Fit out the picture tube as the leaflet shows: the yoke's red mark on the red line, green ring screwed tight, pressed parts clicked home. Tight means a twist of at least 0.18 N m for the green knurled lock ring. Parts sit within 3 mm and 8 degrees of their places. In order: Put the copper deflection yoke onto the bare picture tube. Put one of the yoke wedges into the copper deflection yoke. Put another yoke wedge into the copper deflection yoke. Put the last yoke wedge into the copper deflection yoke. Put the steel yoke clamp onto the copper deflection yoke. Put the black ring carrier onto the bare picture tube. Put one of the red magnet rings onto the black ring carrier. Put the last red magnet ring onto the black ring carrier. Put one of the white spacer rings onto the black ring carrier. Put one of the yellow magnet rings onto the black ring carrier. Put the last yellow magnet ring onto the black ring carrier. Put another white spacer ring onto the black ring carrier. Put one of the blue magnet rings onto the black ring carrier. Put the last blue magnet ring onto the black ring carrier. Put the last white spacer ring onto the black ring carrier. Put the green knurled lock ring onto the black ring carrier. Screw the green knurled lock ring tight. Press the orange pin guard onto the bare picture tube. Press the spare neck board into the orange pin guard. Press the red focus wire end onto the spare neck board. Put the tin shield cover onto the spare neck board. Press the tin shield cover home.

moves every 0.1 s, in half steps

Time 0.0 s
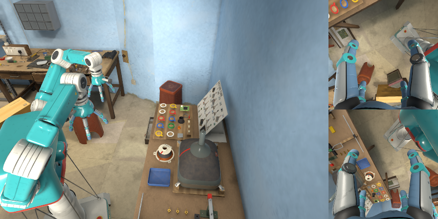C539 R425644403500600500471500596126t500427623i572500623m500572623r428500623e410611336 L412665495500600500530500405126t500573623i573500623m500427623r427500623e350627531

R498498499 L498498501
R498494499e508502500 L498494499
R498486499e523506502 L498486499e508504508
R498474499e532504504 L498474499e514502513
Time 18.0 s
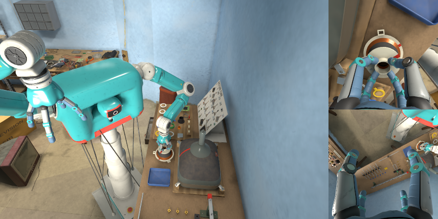C539 R427594356500600500599500517126t500427623i572500623m500572623r428500623e363573359 L503748461500600500456500410030t500522622i523500622m500478622r479500622e539679522

L487428481500514500500t500480489i471500482m500528483r528500483
L485406467500526500500t500477487i468500479m500531480r531500480
L486390456500534500500t500475485i465500476m500534477r534500477
L491384459500538500500
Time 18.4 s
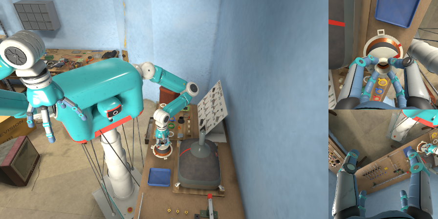C539 R427594356500600500599500517126t500427623i572500623m500572623r428500623e363573359 L501728454500600500439500421030t500522622i522500622m500479622r479500622e544675513

L515382471500538500500
L541386483500538500500
L563392496500538500500
L575398503500538500500
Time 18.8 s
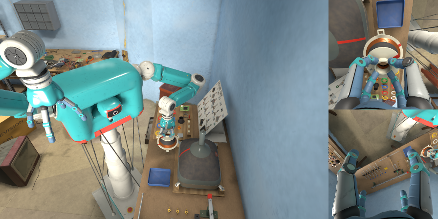C539 R428594356500600500599500517126t500427623i572500623m500572623r428500623e363573359 L511704451500600500418500442030t500522622i522500622m500479622r479500622e553658508

L578402506501538502500
L578402506502536501500
L578400506502536499500
L577400509500536500500
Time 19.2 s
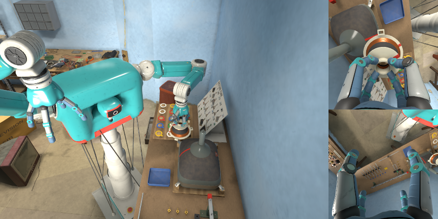C539 R428594356500600500599500517126t500427623i572500623m500572623r428500623e363573359 L529683452500600500406500467030t500522622i522500622m500479622r479500622e555638518

L573402520500538500500
L564410531500536500500
L548428533500528500500
L528450530500520500500
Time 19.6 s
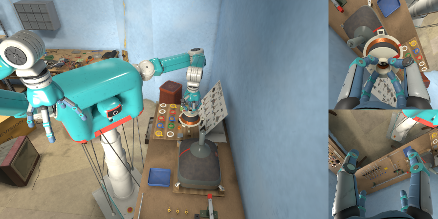C539 R427594356500600500599500517126t500427623i572500623m500572623r428500623e363573359 L541666458499600500401499490030t500522622i522500622m500479622r479500622e552625528

L513472517
hold
L500496500
hold
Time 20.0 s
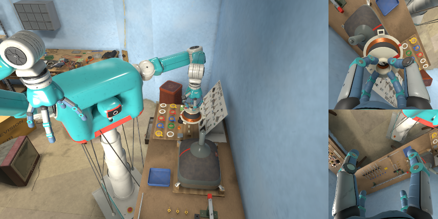C539 R428594356500600500599500517126t500427623i572500623m500572623r428500623e363573359 L543664459500600500400499492030t500522622i522500622m500479622r479500622e551622530

hold
hold
L514496474
L532496440
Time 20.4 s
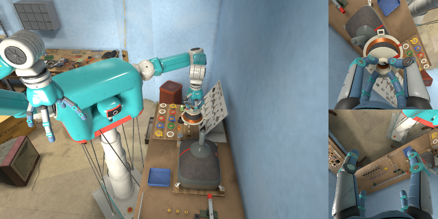C539 R427594356500600500599500517126t500427623i572500623m500572623r428500623e363573359 L545664455499600500400499492030t500522622i522500622m500479622r479500622e552624528

L547498411e526526410
L554502399e520516404
L541520421499498498500
L525542452
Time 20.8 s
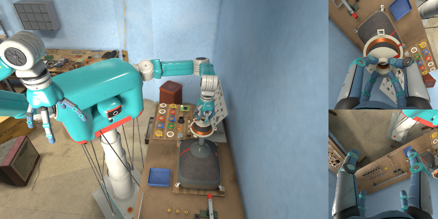C539 R428594355500600500599500517126t500427623i572500623m500572623r428500623e363574359 L555668436500600500400500492030t500522622i522500622m500479622r479500622e557630508

L511558480
L503562497498500501500
L498550501
L496536501
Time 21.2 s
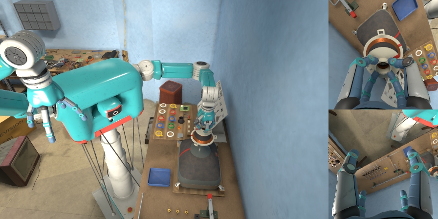C539 R428594356500600500599500517126t500427623i572500623m500572623r428500623e363574359 L556681434499600500400499492030t500522622i522500622m500479622r479500622e557636507

L497526503
L499524502
L498532501
L498542501
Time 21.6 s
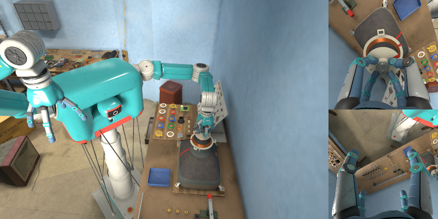C539 R428594356500600500599500517126t500427623i572500623m500572623r428500623e363574359 L556689435499600500400499492030t500522622i522500622m500479622r479500622e557639507

L499546502
L499546502
L499540502
L499532502
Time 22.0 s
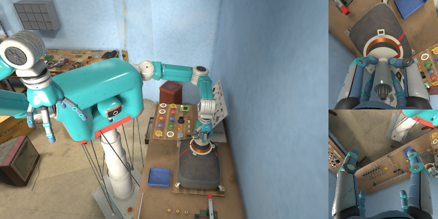C539 R428594356500600500599500517126t500427623i572500623m500572623r428500623e363574359 L556699435499600500400499492030t500522622i522500622m500479622r479500622e556644508

L498520501
L498512501
hold
L499500502
